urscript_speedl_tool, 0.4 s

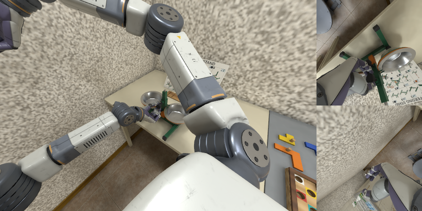R -463 53 284, -68 0 -74, -28 92 26, 32, tips 15 23 124, 24 71 125, 6 70 125, -10 40 66, -21 39 59. L -5 416 424, 65 0 76, -9 -99 8, 24, tips 15 -27 124, 24 -65 126, 6 -68 125, -10 -41 60, -21 -40 55. Base. Head -47 44. Camera 1426, 0 69 72, 100 0 0

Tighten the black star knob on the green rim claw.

speedl(in_tool([0.000, 0.000, 0.000, 0.00, 0.00, 0.00]), a=5) # right
rq_move(168) # right
set_thumb([0.000, 0.000, 0.000]) # right
set_index([0.000, 0.000, 0.000]) # right
set_middle([0.000, 0.000, 0.000]) # right
set_ring([0.000, 0.000, 0.000]) # right
set_little([0.000, 0.000, 0.000]) # right
speedl(in_tool([0.001, -0.002, 0.000, 0.00, 0.00, 0.37]), a=5) # left
rq_move(231) # left
set_thumb([0.000, 0.000, 0.000]) # left
set_index([0.000, 0.000, 0.000]) # left
set_middle([0.000, 0.000, 0.000]) # left
set_ring([0.000, -0.002, -0.007]) # left
set_little([-0.001, 0.000, -0.004]) # left
set_base([0.000, 0.000, 0.000])
set_head([0.00, 0.00])
